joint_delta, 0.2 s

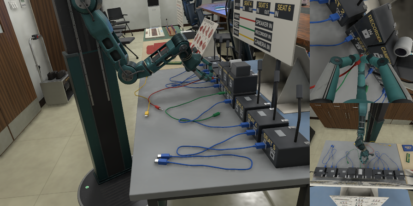R joints -59 15 107 36 -100 56, 280 462 107, 33 64 -70, 93 -9 36, 6, tips 0 -14 152, 5 3 149, -13 7 152. Torso joints 648. Base. Camera 1131 -271 508, -81 40 -43, 49 87 -10

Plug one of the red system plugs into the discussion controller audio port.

R494475446490572457494t500508496i498498499m508491494 B500500500
